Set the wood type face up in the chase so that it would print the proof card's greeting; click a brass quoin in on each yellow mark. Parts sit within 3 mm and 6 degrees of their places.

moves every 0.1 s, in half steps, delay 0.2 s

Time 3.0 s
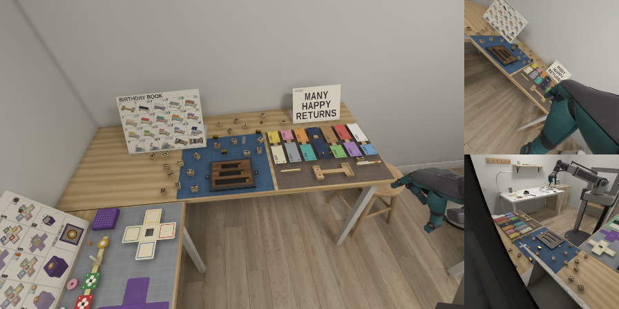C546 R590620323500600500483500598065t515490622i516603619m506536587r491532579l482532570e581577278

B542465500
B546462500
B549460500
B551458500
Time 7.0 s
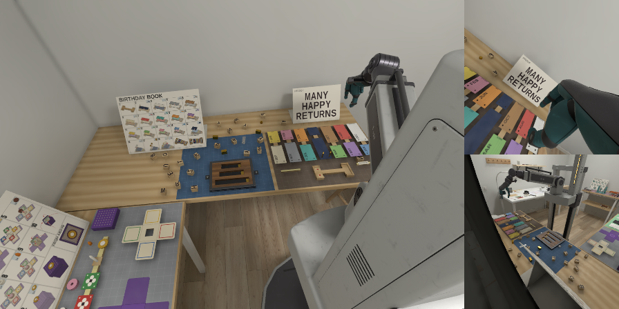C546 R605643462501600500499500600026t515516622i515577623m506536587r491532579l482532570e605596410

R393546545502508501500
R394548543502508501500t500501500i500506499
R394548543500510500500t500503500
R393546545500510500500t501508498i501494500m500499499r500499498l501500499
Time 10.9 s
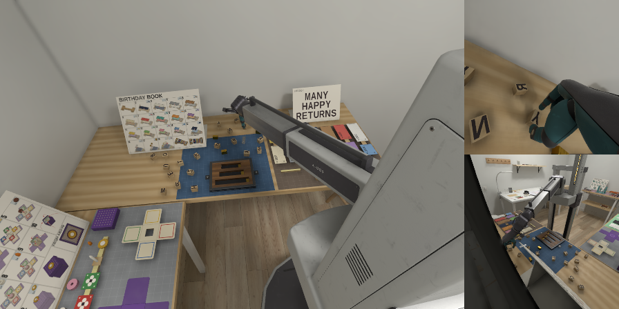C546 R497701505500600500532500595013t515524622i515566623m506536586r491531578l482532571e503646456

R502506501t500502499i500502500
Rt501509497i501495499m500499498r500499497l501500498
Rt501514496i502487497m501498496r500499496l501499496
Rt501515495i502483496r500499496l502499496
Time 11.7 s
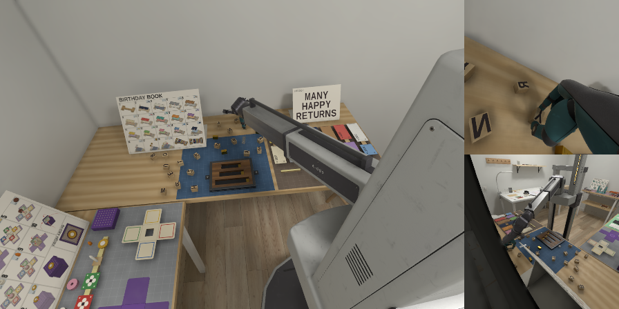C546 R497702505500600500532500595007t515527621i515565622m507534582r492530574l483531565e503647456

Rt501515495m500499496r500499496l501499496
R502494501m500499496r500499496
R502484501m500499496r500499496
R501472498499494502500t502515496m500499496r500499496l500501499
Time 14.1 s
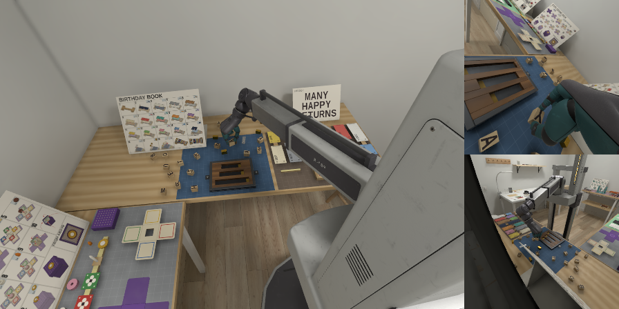C546 R477686454500600501414500449007t516527621i515565622m507533570r492529564l483531557e512633448

R479512444496418499500
R479516444496420499500
R481518447498424499500
R484518456498438499500
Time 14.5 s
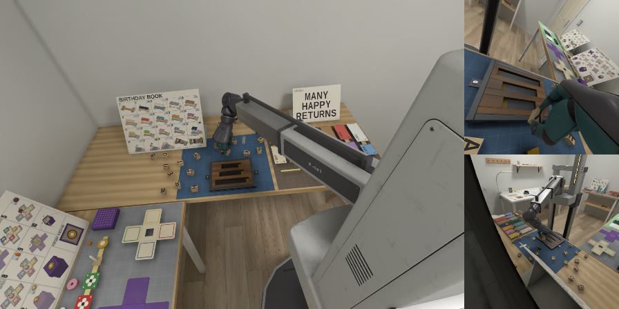C546 R472689441500600501460501408007t516527621i515565622m507533570r492529564l483531557e496634447

R489518466498452499500
R495514479498470499500
R497510490499486497500
R499506497
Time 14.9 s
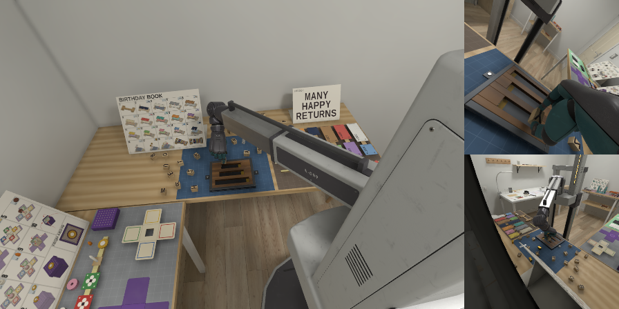C546 R469693432499600500502500400007t516527621i515565622m507533570r492529564l483531557e481638440

R500502500500498500500
hold
hold
hold
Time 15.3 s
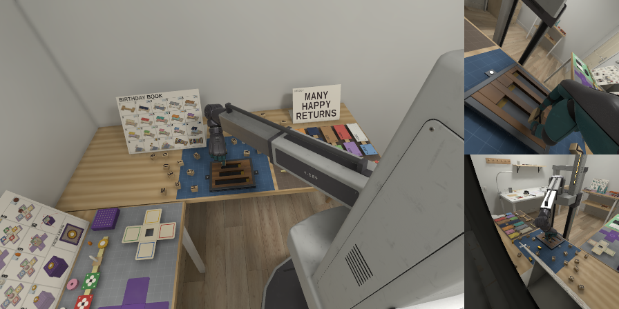C546 R468694431500600500507500400007t516527621i515565622m507533570r492529564l483531557e479639439

R501504503500502500500
R501508503
R502508501
R502508501
R502508501
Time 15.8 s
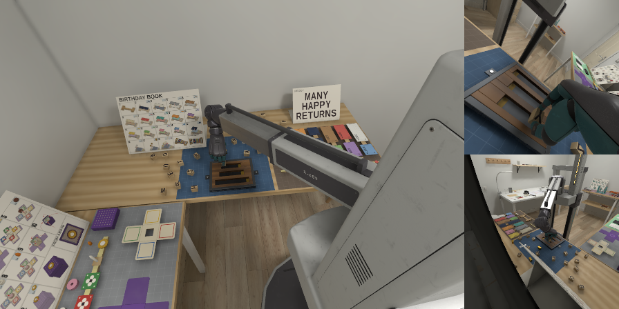C546 R468695431500600500506500400007t516527621i515565622m507533570r492529564l483531557e479640439

R502508501
R502508501
R502510501
R501510503
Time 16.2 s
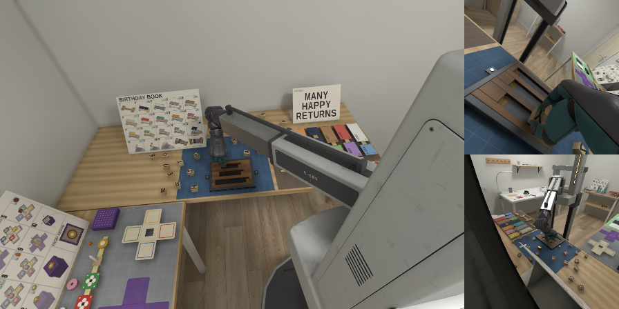C546 R468697431500600500506500400007t516527621i515565622m507533570r492529564l483531557e479642439

R501508503
R502506501
R500508500
R497508501
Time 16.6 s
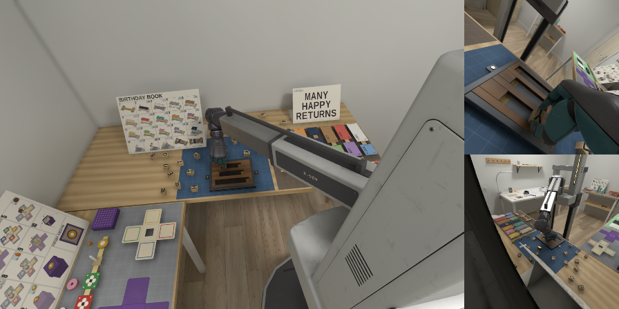C546 R468699431500600500506500400007t516527621i515565622m507533570r492529564l483531557e479644439

R496506501
R496502501
hold
hold
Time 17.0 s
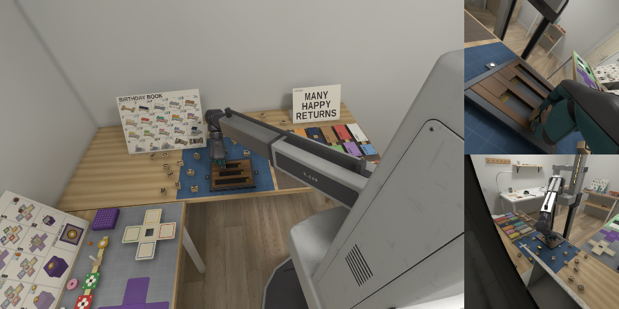C546 R467701431500600500506500400007t516527621i515565622m507533570r492529564l483531557e478645439

hold
Rt500507498i501492498r500500499l501500500
Rt499500500i500499500r499500500l499500500
Rt500499500i500501500r499500500l500500501
Ri500501500r500500499l500500501
Rt501500500i500501500r501500500l501500500
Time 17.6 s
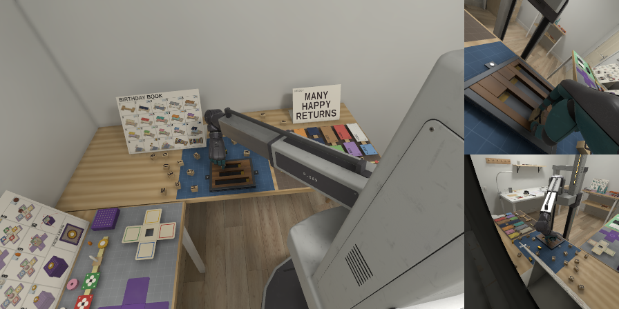C546 R467700431500600500506500400009t515525622i515566623m507533570r492529565l483531557e478645439

Rt500499500i500501500
Rt500498500i500502500
R499498502
Rt500498500i500502500m500500503r499500502l500500502
Rt500498500i500503500m500502505r499500505l499500505
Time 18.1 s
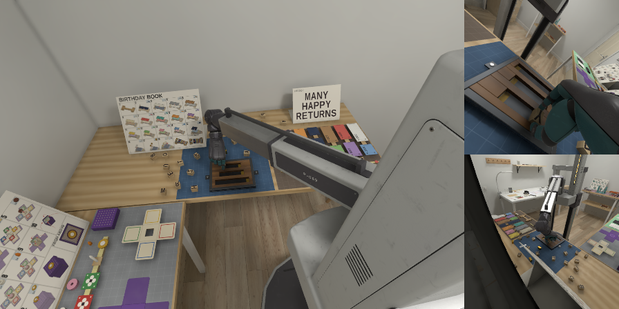C546 R467700431500600500506500400011t515525622i515568622m507533570r493529565l483531556e478645439

Ri500503500m500502508r499502509l500499508
Ri500503500m499502511l500501509
Rr499502506l500501504
R502496501m500501504l500501503
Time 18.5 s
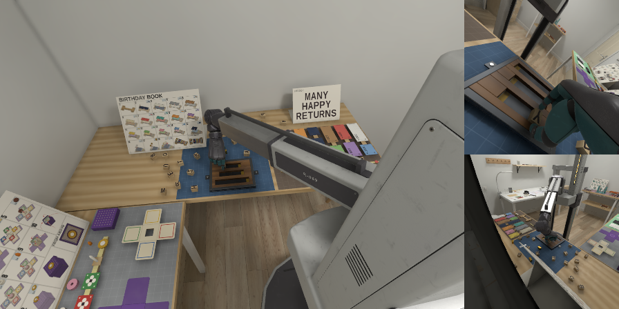C546 R467700431500600500506500400015t515522622i515571622m507534576r492529571l483530562e477645439

R502490501i500501500m500501503r500501503l500501502
R502482501m500501503l500501505
R506476502500502500500t500498500i500502500m500501503
R518470502500506500500m500501503r500500501
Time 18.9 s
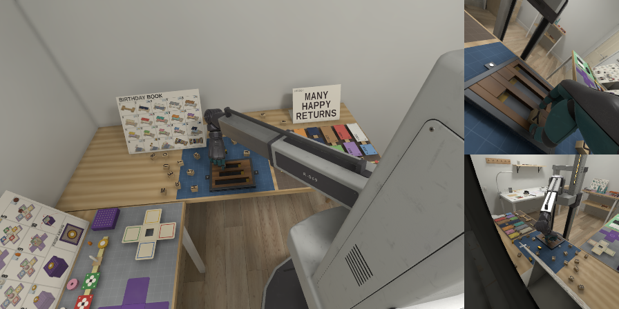C546 R467699431500600500506500400017t515522622i516573623m506535583r491531576l482531567e477643439

R534468501500510500500
R559470502500516500500
R584474502498524499500
R604478500498532499500
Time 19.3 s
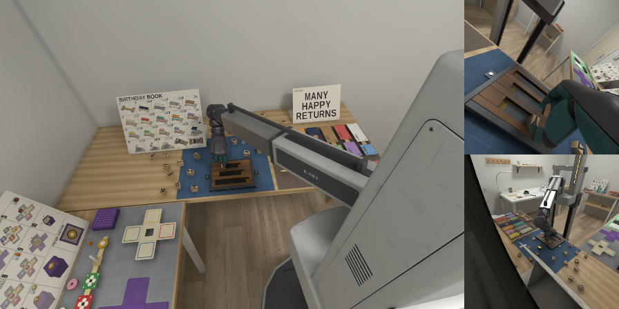C546 R472692431500600500500500400020t515520622i516575623m506536586r492532578l482532570e487637439

R618482503500536500500
R624484503500536500500
R626488502498536499500
R625492501499538497500
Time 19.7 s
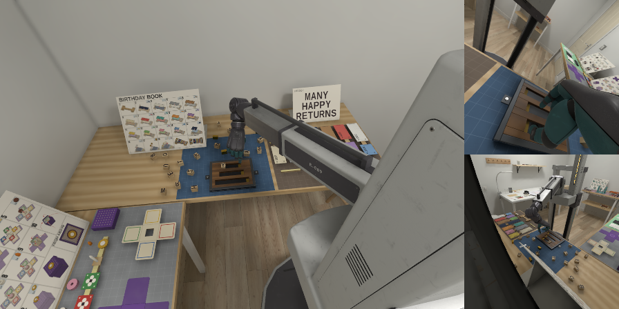C546 R496688431499600500475500403020t515520622i516575623m506536587r492532578l482532570e516633437

R624494503501538498500
R624498503501536498500
R626500502499536497500
R628500503499538497500
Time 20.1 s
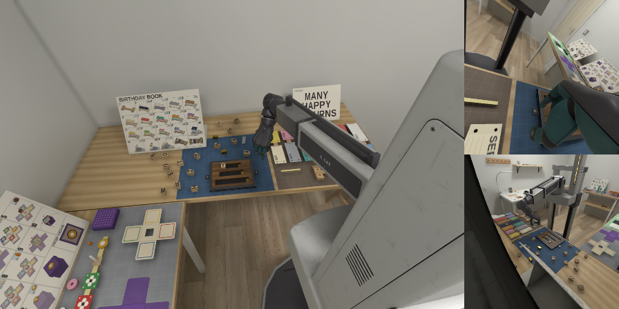C546 R524686431499600500448500415020t515520622i516575623m506536587r492532578l482532570e546632433

R626500504501538498500
R624500503501538498500
R626500504499538497500
R628502505499536497500
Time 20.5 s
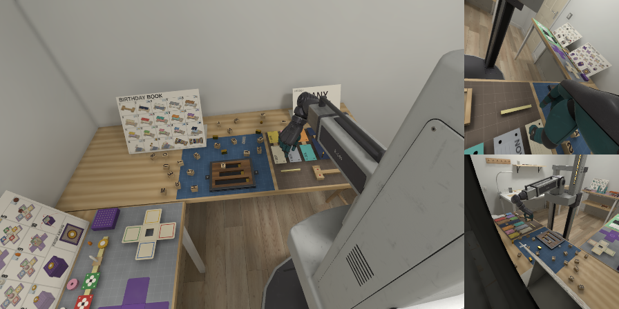C546 R549686432499600500428500431020t515520622i516575623m506536587r492532578l482532570e568632429

R626504504501536498500
R624506503501538498500
R624508503499536497500
R626512504499536497500
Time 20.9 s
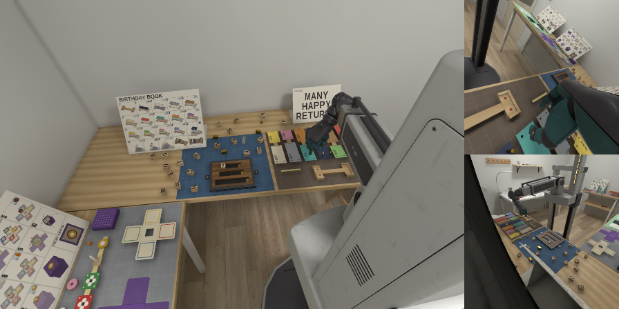C546 R577686432499600500411499455020t515520622i516575623m506536587r492532578l482532570e596632423

R625516506499538497500
R621520505499536497500
R615522504501534498500
R596520504501528498500
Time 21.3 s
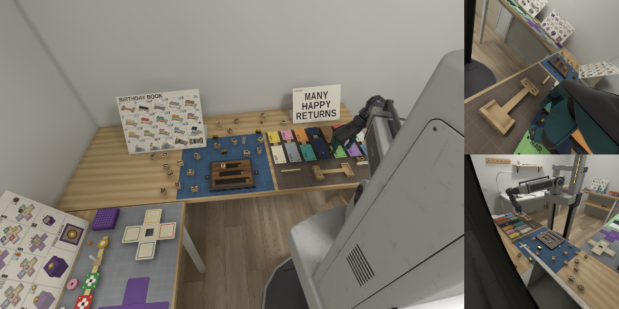C546 R604688432499600500402499483020t515520622i516575623m506536587r492532578l482532570e622634418

R573518504499520497500
R545516505499514496500
R522512504
R508506501501502498500
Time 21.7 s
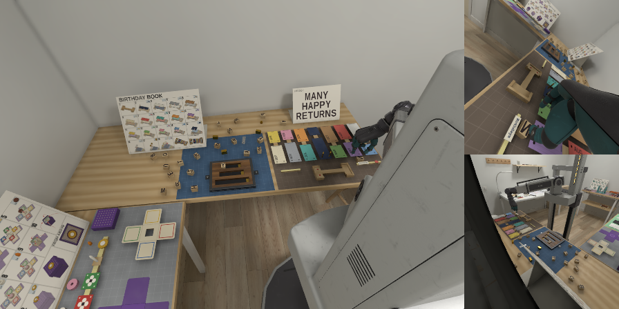C546 R627693432499600500400499506020t515520622i516575623m506536587r492532578l482532570e642638414

hold
hold
hold
hold
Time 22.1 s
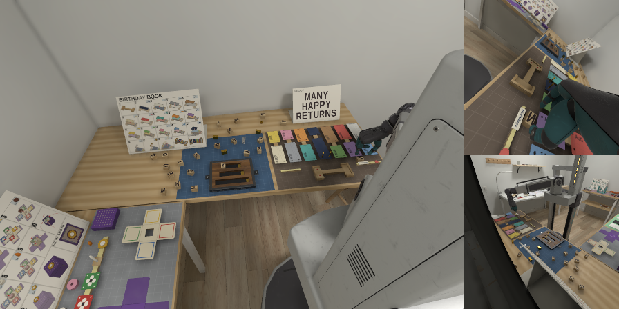C546 R629694432500600500400500508020t515520622i516575623m506536587r492532578l482532570e643639413

R497500503
hold
R497500503
hold
hold
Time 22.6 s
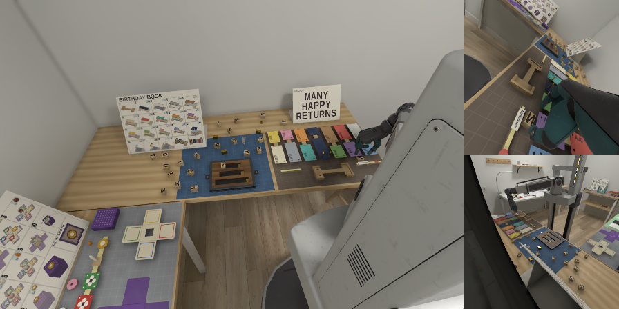C546 R628694432500600500400500508020t515520622i516575623m506536587r492532578l482532570e643639414

hold
R499504502t500502500i500499500
R500506500t500503500
R498508499t500509499i500493500m500499498r500499497l500500499
R498510499499502502500t500501500i499500500m499500500r500500499l500500501
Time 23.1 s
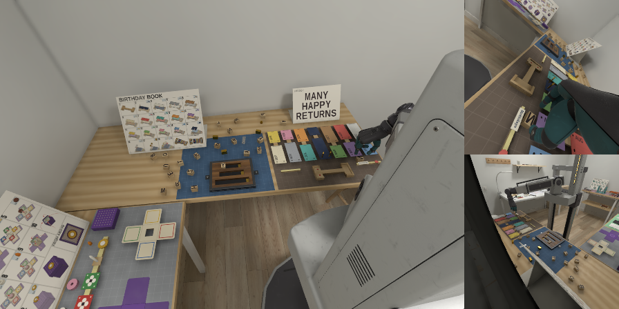C546 R628695432500600500400500508019t515522622i516574623m506536587r492532578l482532570e642639414

R500512500t500502500i499500500m499500500
R500514500t501507498i501494499m500499498r500499498l501500499
R497516501t500498500i500502500m500500501r499500500l500501501
R497518501t500503499i500497500m501500499r500499499l500501500
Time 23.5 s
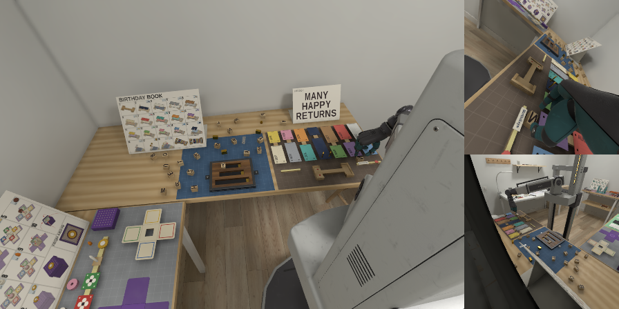C546 R628697432499600500400499508013t515526621i515572623m506536586r492531578l482532570e643641413

R499518502t499497502i499505501m500501502r500500501l500501502
R499516502t500502501i500499500l500500501
R499512502i500498500
R500508500t500505500i500494500
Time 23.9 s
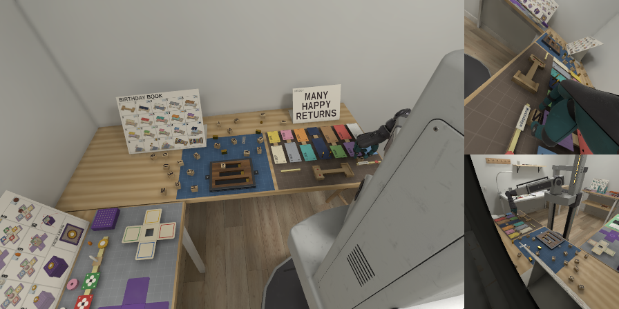C546 R628701432499600500400499508013t515527622i515572623m506536587r492531578l482532570e643645413

R500504500i500497500
Rt500501500i500501500
Rt501507498i501493499m500499498r500500498l501500499
Rt501513495i502486497m500498496r500499496l502499496
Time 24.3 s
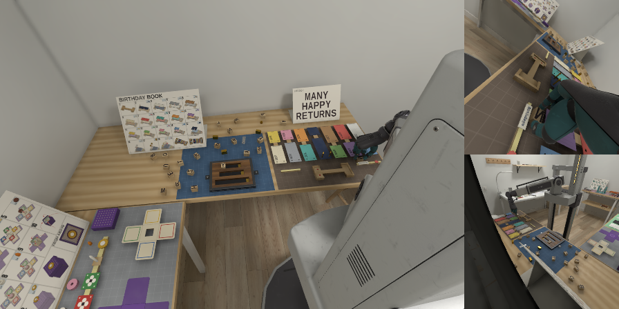C546 R628702432499600500400499508009t515529622i515570623m506536587r492531578l482532570e643646413

Rt502517494i503482496
Ri502483496m500498496r500499496l502499496
Rt502518494i502482496m501498496r500499496l501499496
Rm501498496r500499496l501499496
Rm500499496r500499496l501499496
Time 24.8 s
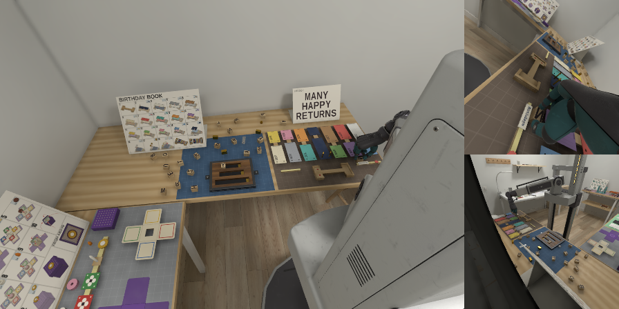C546 R628702432499600500400499508006t515530622i516568623m506534582r492530574l483531565e643646413

R499494502m500499496r500499496l501500496
R499486502m500499496r500499496
R493476502500502500500m500499496r500499496l500500498
R482466502500504500500m500499496r500499496l500500498
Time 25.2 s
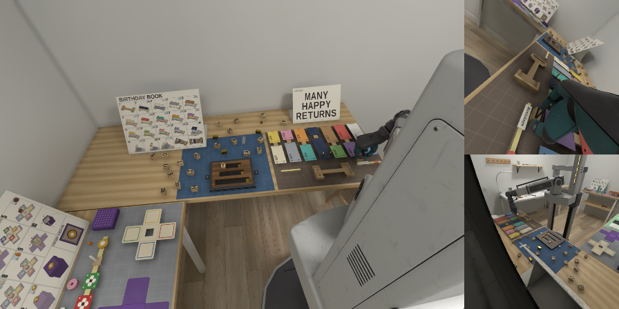C546 R628701432499600500400499508005t515531622i515568623m507533578r492529570l484530560e643645413

R461460501498510499500
R438458502498516499500m500500496r500500497l500501499
R413462501500522500500
R393468503500526500500
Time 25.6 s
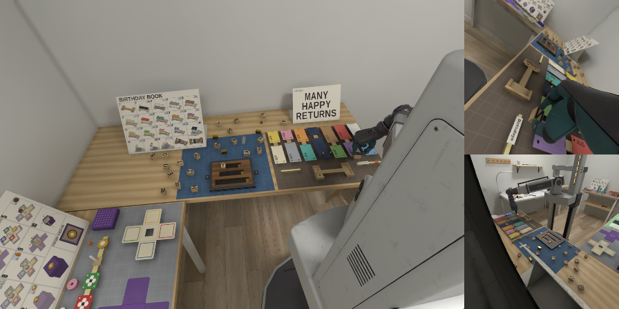C546 R619692432500600499401500516004t515531622i515568623m507532573r492528566l483530557e635637411

R385474508500528500500m500501498r500501497
R383478518502530501500
R387484539501530503500
R387490556501528503500
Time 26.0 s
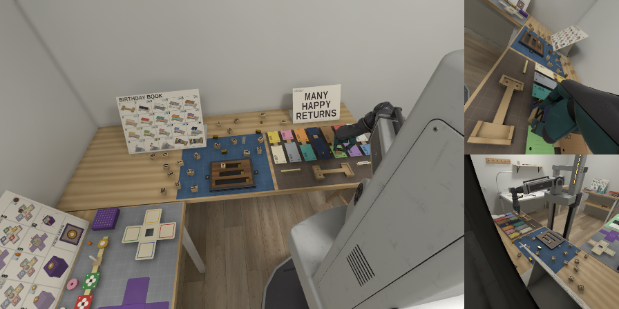C546 R598687433501600499406501534005t515531622i515568623m507532571r492528565l483531557e618632406

R380496557501526503500
R372500550502526501500
R365504541502526501500
R358504531501524503500
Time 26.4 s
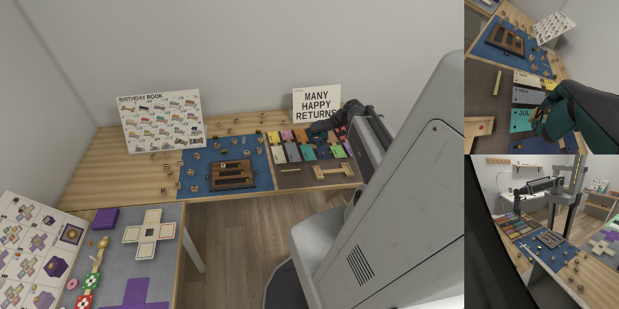C546 R568685445501600499416501555005t515531622i515568623m507533570r492529564l483531557e590630409

R352504518501524503500
R352504505502524501500
R353504491502526501500
R359506478501526503500
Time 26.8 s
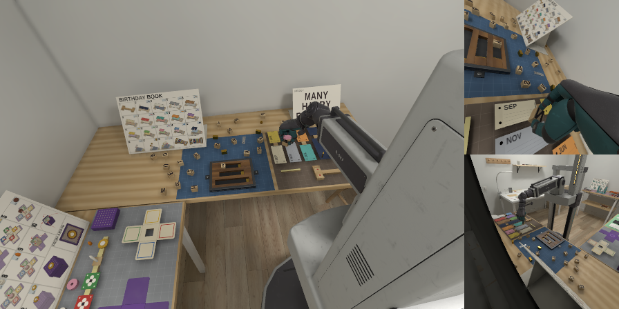C546 R539685449501600499426501568005t515531622i515568623m507533570r492529564l483531557e569630410

R365508467501530503500
R377510459502534501500
R389512448502540501500
R401516444501544503500
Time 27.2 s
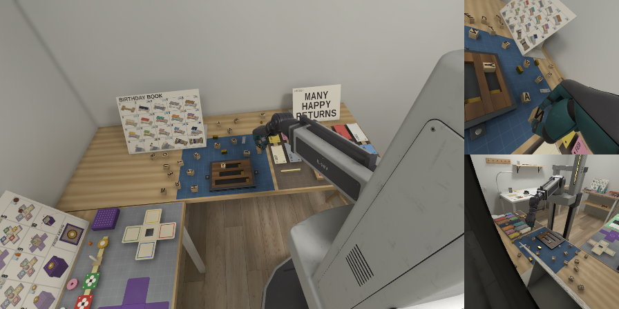C546 R509687443501600499443501582005t515531622i515568623m507533570r492529564l483531557e541631402

R403520455501548503500
R405520475500548500500
R419520490500538500500
R437520499499528502500
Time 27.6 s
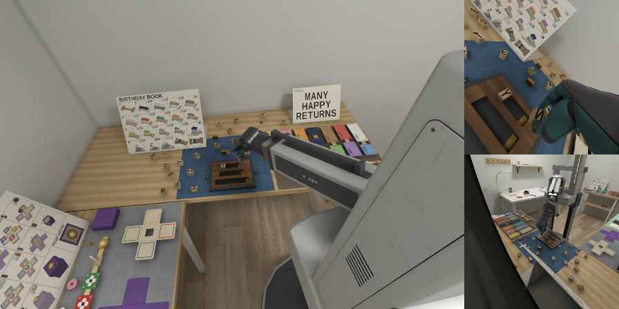C546 R483691432501600500479500598005t515531622i515568623m507533570r492529564l483531557e510635388

R461516501499518502500
R482510502499508502500
R495504502
R499502502500502500500
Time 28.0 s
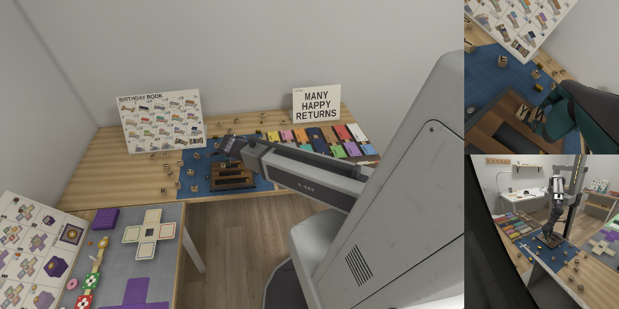C546 R474694431500600500493500600005t515531622i515568623m507533570r492529564l483531557e498638388

hold
hold
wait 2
R504500501
hold
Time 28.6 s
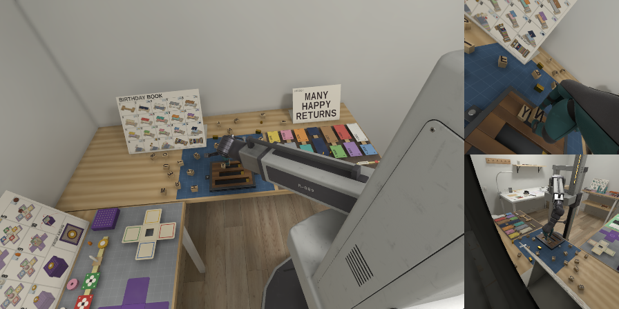C546 R473695431500600501494499600005t515531622i515568623m507533570r492529564l483531557e497639387

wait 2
R501502503
R501506503499500497500
R502508501
R500508500501500498500
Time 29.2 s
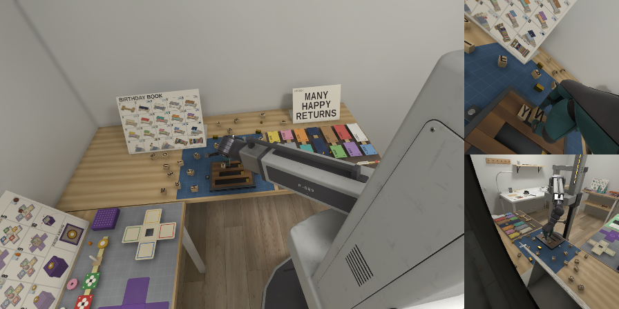C546 R473695432500600500494500600005t515531622i515568623m507533570r492529564l483531557e497639388

R499508502
R501508503
R501508503
R501508503
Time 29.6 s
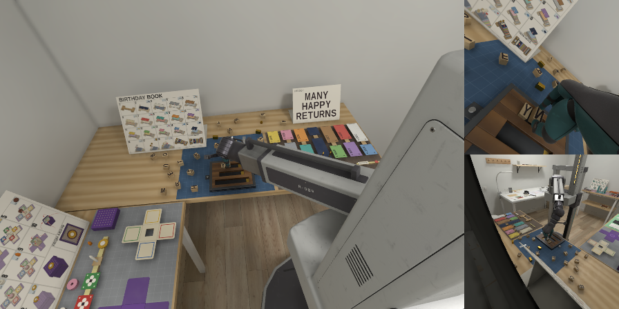C546 R473697431502600501494500600005t515531622i515568623m507533570r492529564l483531557e496641387

R502508501
R504510501
R501510503
R495508502
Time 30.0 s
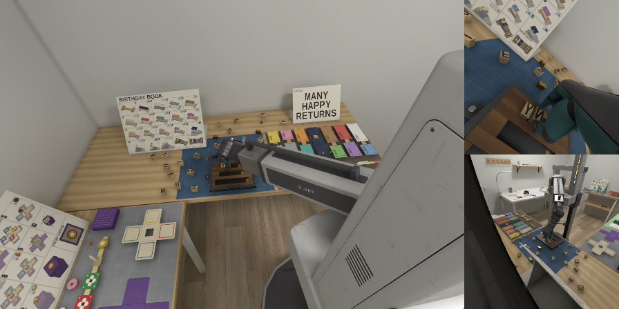C546 R473699431502600501494499600005t515531622i515568623m507533570r492529564l483531557e496642387

hold
R499502502
hold
hold
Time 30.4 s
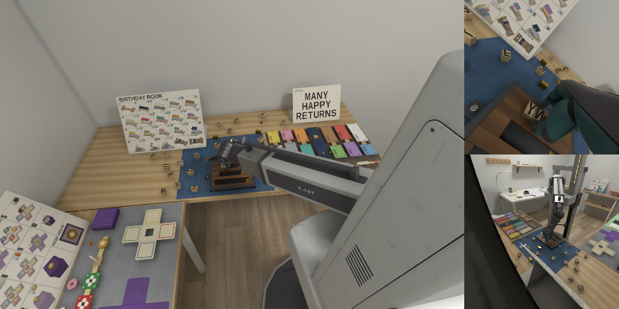C546 R472700431502600501494500600005t515530622i515568623m507533570r492529564l483531557e495643388

R499500502t501513496i502486497
Rt500504499i500495499r500500499l501500500
Rt500499500i500501500r500500501l501500500
Rr499500500l500500501
Rt500499500i500501500r500500499l499500500
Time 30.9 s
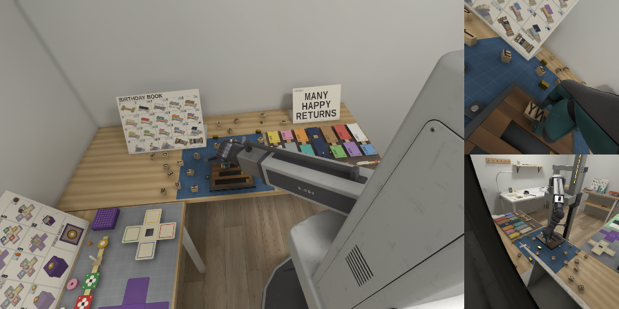C546 R472700431502600501494500600005t515530622i515568623m507533570r492529564l483531557e495643388

Rt500499500i500501500r500500499
R501500503t500498500i500502500
R501500504t500498500l501500500
Rt500498500
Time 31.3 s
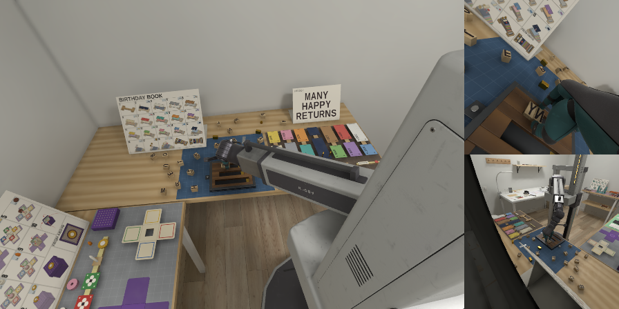C546 R472700431502600501494500600008t515528622i515570623m507533570r492529564l482531557e495643388

Rt501498500i500499500
hold
Rt501500500i500498500
Rt500501500
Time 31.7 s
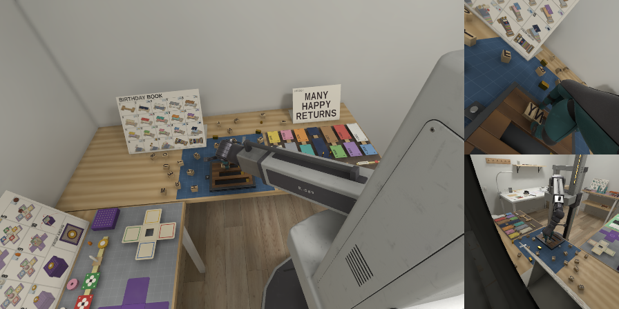C546 R472700432502600501494500600011t515526622i515571623m507533570r492529564l483531556e495643388

R502496501
R502490501
R501482503t500498500i500501500m500500505r500500503l500500502
R503476503t500497500m500501506l500500509
